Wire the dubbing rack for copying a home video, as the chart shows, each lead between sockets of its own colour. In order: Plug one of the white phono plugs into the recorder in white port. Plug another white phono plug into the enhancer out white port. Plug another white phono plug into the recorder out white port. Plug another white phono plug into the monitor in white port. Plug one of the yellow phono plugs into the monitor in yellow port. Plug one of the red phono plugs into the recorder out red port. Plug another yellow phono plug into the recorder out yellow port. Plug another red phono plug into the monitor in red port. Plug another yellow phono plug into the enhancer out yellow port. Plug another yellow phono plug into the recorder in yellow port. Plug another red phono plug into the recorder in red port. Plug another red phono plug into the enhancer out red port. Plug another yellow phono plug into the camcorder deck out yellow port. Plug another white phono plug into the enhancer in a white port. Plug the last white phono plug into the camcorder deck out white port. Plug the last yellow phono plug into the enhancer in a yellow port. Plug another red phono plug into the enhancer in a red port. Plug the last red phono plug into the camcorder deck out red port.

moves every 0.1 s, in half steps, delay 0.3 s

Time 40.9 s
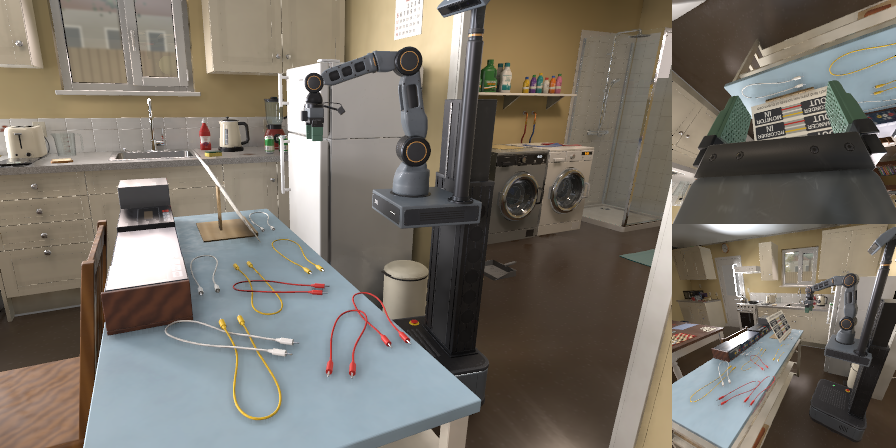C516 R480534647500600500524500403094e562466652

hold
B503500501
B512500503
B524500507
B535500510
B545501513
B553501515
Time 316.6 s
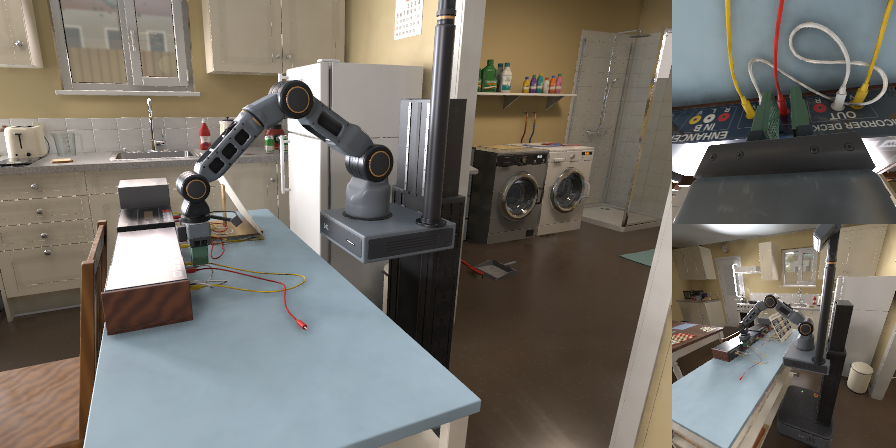C516 R416600502500600500552500415021e472496537

R602502421500426500500
R601502423500428500500
R602502425501428498500
R602502425499426497500
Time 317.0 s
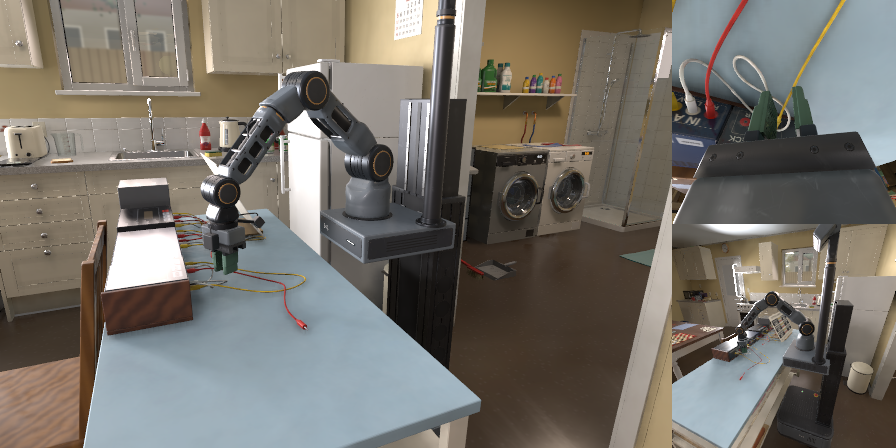C516 R438600486500600501589500454022e483492529

R601502423498426499500
R598502425498430499500
R595502429500432500500
R575502444500448500500
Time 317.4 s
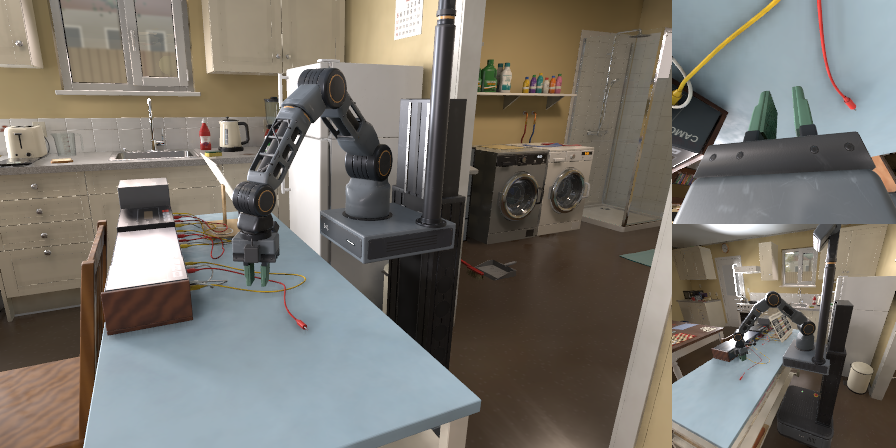C516 R460600470500600501600500508022e494492521

R550502462498464499500
R526502480499482497500
R510500492498492499500
R502500497
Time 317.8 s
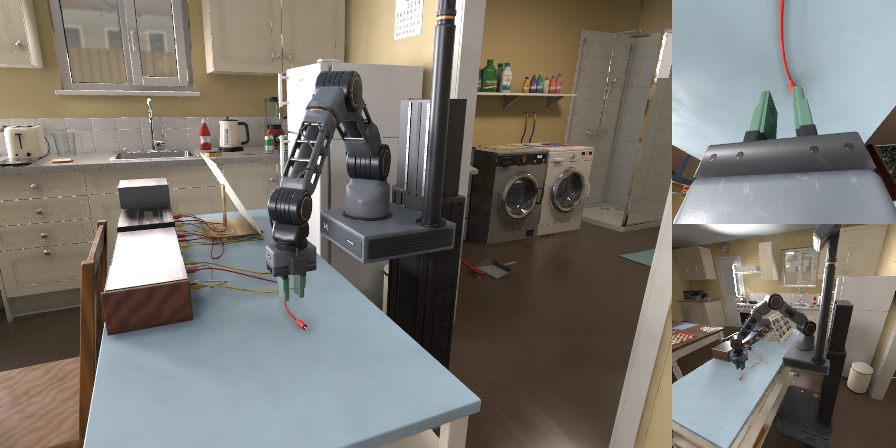C516 R479601457499600500587500550022e502495515

hold
hold
hold
hold
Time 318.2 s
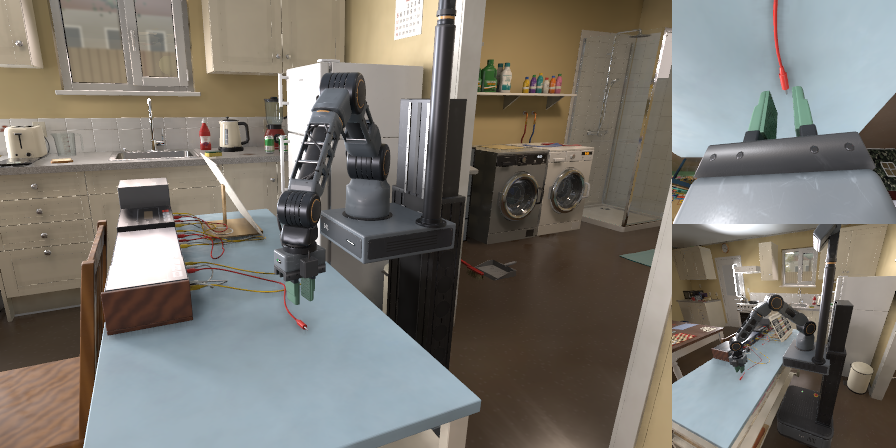C516 R481601455500600500583500555022e503495514

R495524509
R492550514501502498500
R493558512
R494548506500502500500
R498534503
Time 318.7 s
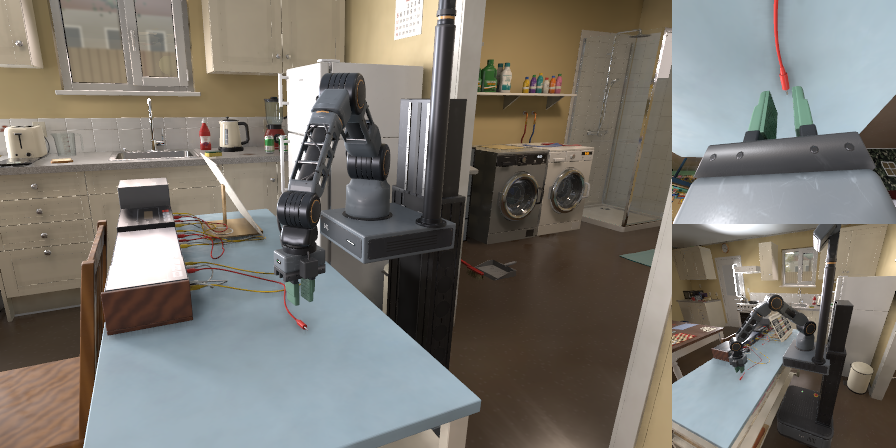C516 R480606456500600500584500555022e501497513

R499522502
R500514500
R500510500
R500508500
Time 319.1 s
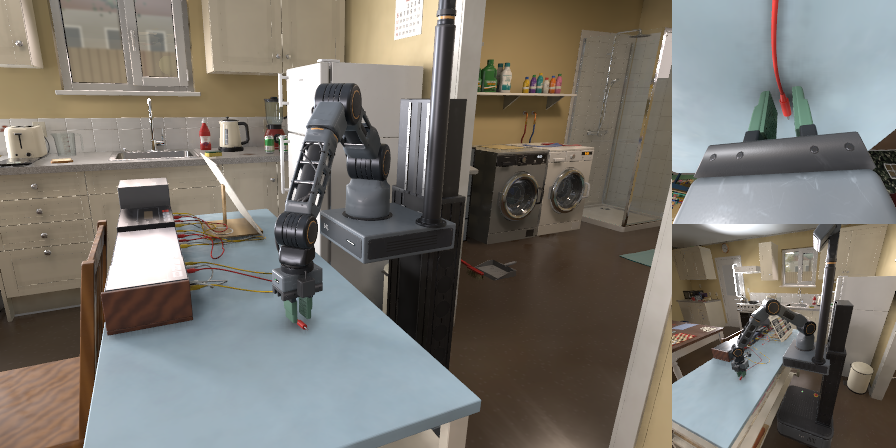C516 R479614457501600500584499554022e500502510

R500506500
R500504500
R500502500
R500502500500500500478
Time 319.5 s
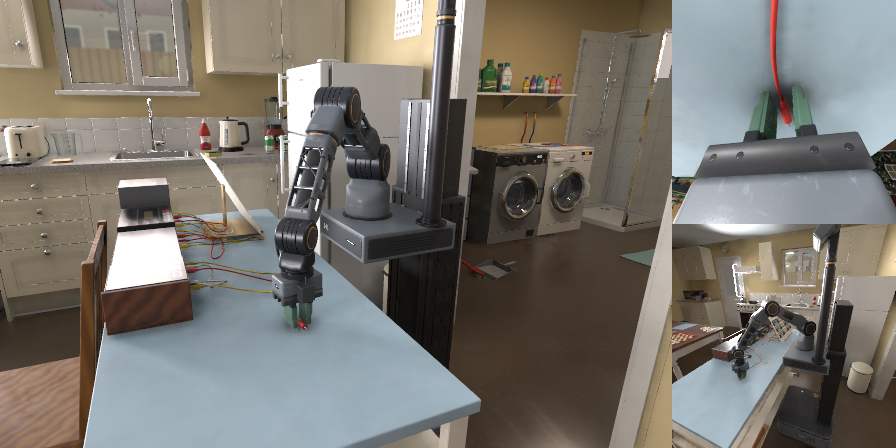C516 R479616457500600500584500554022e499503510

hold
hold
hold
hold
hold
